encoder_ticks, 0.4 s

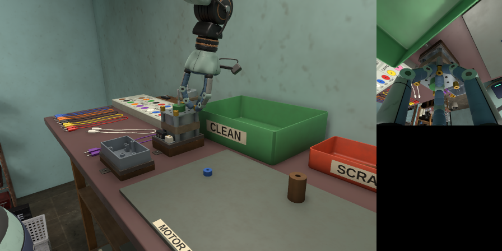R joints -11 38 79 9 63 164, 530 143 123, -15 14 -98, -92 -37 9, 11, tips 0 -13 146, 11 7 147, -12 7 147. Torso joints 288. Base. Camera 93 -427 300, 55 77 -31, 80 -59 -5
1927,2482,2950,2154,2765,3917,11,0,-13,146,11,7,147,-12,7,147,288,0,0,2048

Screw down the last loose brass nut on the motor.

1941,2500,2922,2184,2802,3296,27,0,-22,146,19,12,147,-18,11,147,288,0,0,2048
